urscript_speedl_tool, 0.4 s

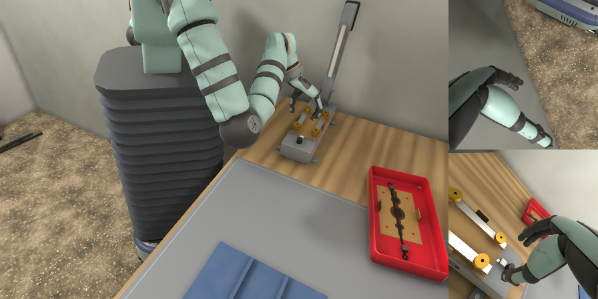R 249 467 742, 0 100 0, 87 0 -48, 50, tips 13 8 105, 20 70 105, 6 70 105. L -321 867 1253, -72 67 18, -69 -71 -12, 81, tips 13 10 103, 18 -89 104, 3 -89 105. Base. Camera 1366, 2 64 77, 100 -3 0

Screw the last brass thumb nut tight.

speedl(in_tool([-0.099, 0.062, -0.060, 0.01, 0.00, -1.10]), a=5) # right
rq_move(97) # right
set_thumb([0.000, 0.000, 0.000]) # right
set_index([0.000, 0.000, 0.000]) # right
set_middle([0.000, 0.000, 0.000]) # right
speedl(in_tool([0.001, 0.001, -0.002, 0.00, 0.00, 0.00]), a=5) # left
rq_move(0) # left
set_thumb([0.000, 0.000, 0.000]) # left
set_index([0.000, 0.000, 0.000]) # left
set_middle([0.000, 0.000, 0.000]) # left
set_base([0.000, 0.000, 0.000])
